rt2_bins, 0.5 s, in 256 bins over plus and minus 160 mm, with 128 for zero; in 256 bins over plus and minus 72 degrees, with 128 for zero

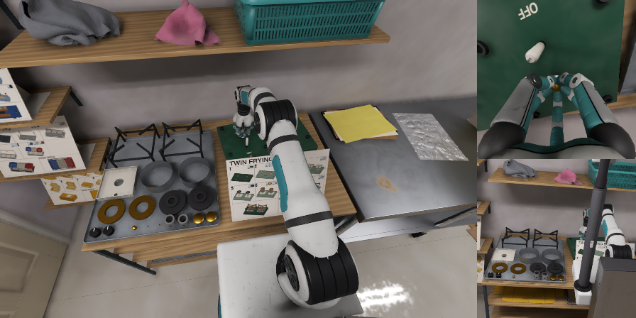R 770 47 90, 0 0 -100, 91 41 0, 10, tips 0 -12 146, 10 -4 146, 10 8 146, -6 13 146, -14 -3 146. Base. Camera 18 178 896, 59 -8 -81, -14 -99 0

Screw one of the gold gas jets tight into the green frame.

0 128 128 128 128 127 68 230 128 128 128 128 129 128 127 129 128 126 127 128 128 127 128 128 128 128
